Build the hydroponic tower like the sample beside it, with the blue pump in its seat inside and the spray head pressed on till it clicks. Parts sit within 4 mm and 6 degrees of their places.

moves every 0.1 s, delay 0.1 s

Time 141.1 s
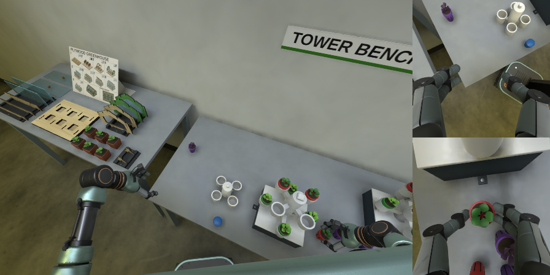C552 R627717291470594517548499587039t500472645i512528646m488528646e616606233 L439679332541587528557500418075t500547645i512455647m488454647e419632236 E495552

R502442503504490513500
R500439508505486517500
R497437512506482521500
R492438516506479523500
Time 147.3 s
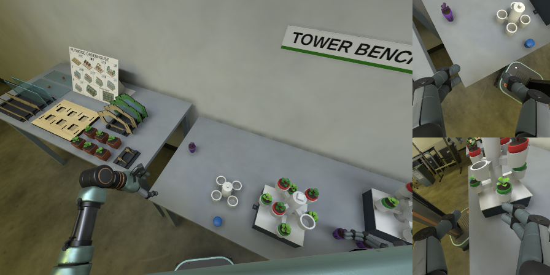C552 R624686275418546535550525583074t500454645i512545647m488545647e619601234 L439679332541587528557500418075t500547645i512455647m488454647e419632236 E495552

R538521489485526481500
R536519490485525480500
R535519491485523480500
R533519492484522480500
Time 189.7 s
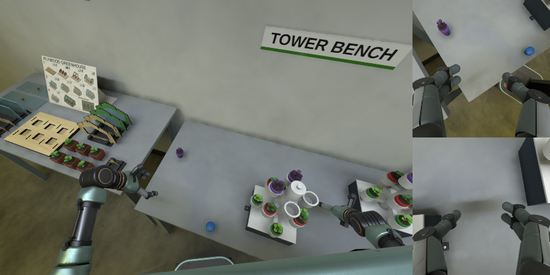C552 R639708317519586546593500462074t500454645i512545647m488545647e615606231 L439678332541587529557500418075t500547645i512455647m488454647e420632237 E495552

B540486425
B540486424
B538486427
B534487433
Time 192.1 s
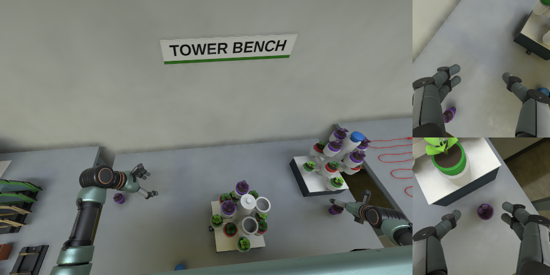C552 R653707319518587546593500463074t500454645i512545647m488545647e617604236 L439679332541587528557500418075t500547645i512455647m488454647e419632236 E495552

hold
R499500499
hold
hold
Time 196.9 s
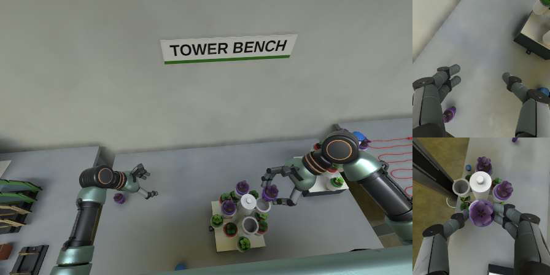C552 R549641307452587485469500595040t500472645i512528646m488528647e617606249 L439679332541587528557500418075t500547645i512455647m488454647e420632236 E495552

R496509493
R500504498499499500500
hold
hold
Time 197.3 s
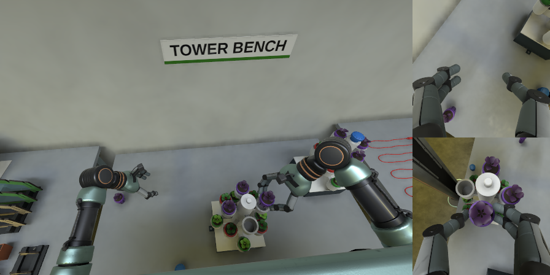C552 R547644305453586482465500594040t500472645i512528646m488528647e611613247 L439679332541587528557500418075t500547645i512455647m488454647e419632236 E495552

hold
R500505498
R500510498
R500515498501500500500
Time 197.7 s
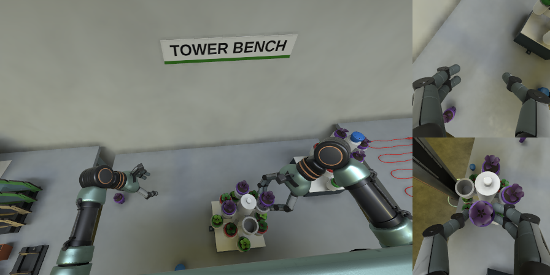C552 R548646305453586482465500594040t500472645i512528646m488528647e610613246 L439679332541587528557500418075t500547645i512455647m488454647e420632236 E495552

R500516499
R500515499
R500513499
R500508499
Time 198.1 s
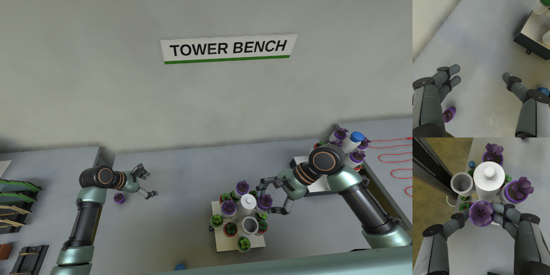C552 R548652305453587483465500594040t500472645i512528646m488528647e606616243 L439679332541587528557500418075t500547645i512455647m488454647e420632236 E495552

R499504499
hold
hold
hold
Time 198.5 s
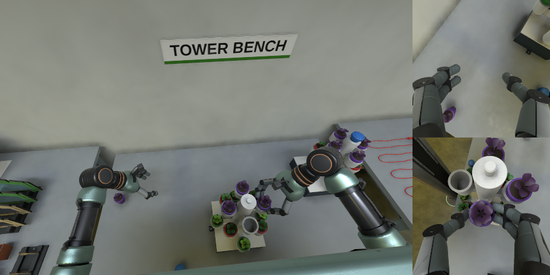C552 R547654305453587483465500594040t500472645i512528646m488528647e604618242 L439679332541587528557500418075t500547645i512455647m488454647e420632236 E495552

R500498499t500505499i500497500m500496499 L494502499500498500500t500499500m500501500
R500497499t500499500i500499500m500499500 L488505499499495501500
R500493499t500498500i500501500m500502500 L479510499498491502500
R500487499t500497500i500503500m500503500 L471514500498487503500
R500478500t500497500i500504500m500504500 L463518500498484503500
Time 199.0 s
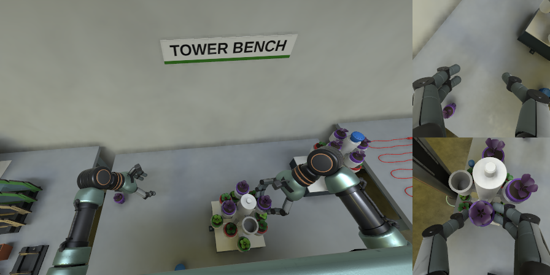C552 R548653305453587483465500594042t500470646i512528646m488529647e605617243 L435681332538588530562500422075t500547645i512455647m488455647e417631235 E495552

R501470502499500501500t500492500i500508500m500508500 L458519500497483503500
R506467510497500506500t500485500i500516500m500515500 L456521500497482503500
R510469519495500511500t500486500i500514500 L455522501497481503500
R513480525493500515500 L455523501496481503500
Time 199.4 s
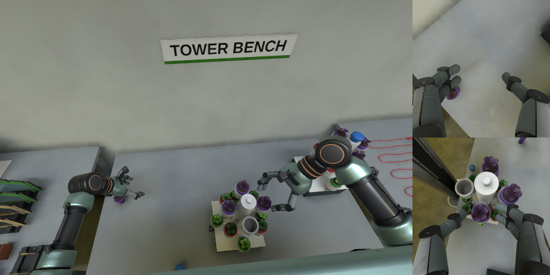C552 R548644306452586482465500594052t500465646i512534647m488534647e613610249 L421688332528590533577500436074t500547645i512455647m488455647e409629234 E495552

R513494527493500517500 L456523501496481502500
R513503526494500517500 L455525500497482502500
R511506524495500516500 L458525500497483502500
R507507518496500512500 L468522500498487502500
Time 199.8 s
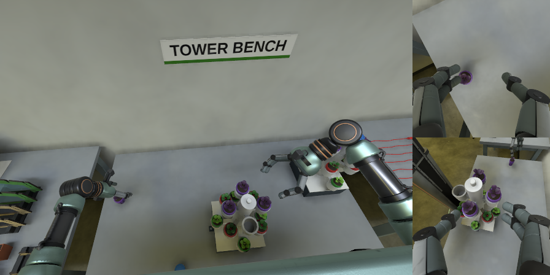C552 R553637316435572475465501594075t500453646i512545647m488545647e614608257 L402698333516593534591499459074t500547645i512455647m488455647e404626237 E495552

R505507514497501509500 L478519500498491501500
R503504508499501505500 L489513499499495501500
R502502503500500503500 L496507499
hold
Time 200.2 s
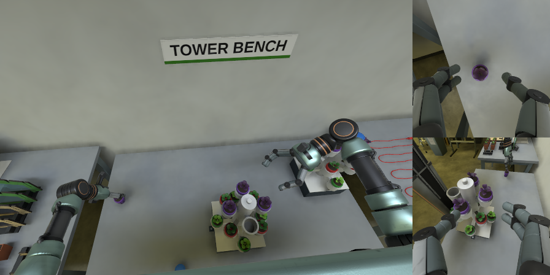C552 R556640324424559472466501594076t500453646i512546646m488546647e609612261 L389707333509594533597499475074t500547645i512455647m488455647e403626241 E495552

hold
hold
hold
hold
hold
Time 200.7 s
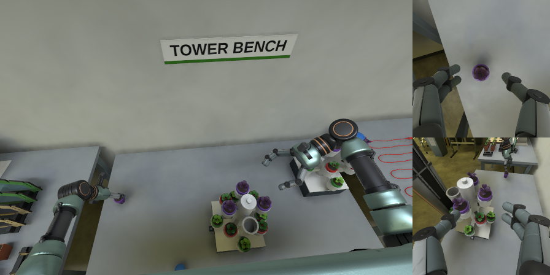C552 R556640324423558472465500594076t500453646i512546646m488546647e608613262 L389708333508594533597500476074t500547645i512455647m488455647e404626242 E495552

hold
R500500499
hold
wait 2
L500506499t500495500i500505500m500505500
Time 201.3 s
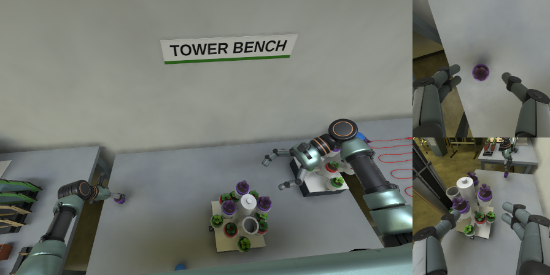C552 R556641324423558472465500594076t500453646i512546646m488546647e608613262 L389708333508594533597500476074t500547645i512455647m488455647e404626242 E495552

L500514499
L500523498t500495500m500505500
L500527499t500495500i500505500m500505500
L500526498t500495500i500505500m500505500
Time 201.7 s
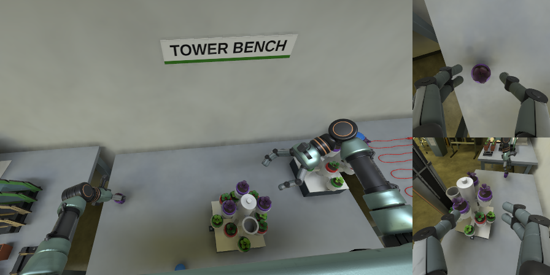C552 R556641324423558472465500594076t500453646i512546646m488546647e608613262 L389715333508594533597500476065t500542645i512459647m488460647e405626244 E495552

L500521499t500495500i500505500m500505500
L500513499t500495500i500505500m500505500
L500506499t500495500i500505500m500505500
Lt500495500i500505500m500505500
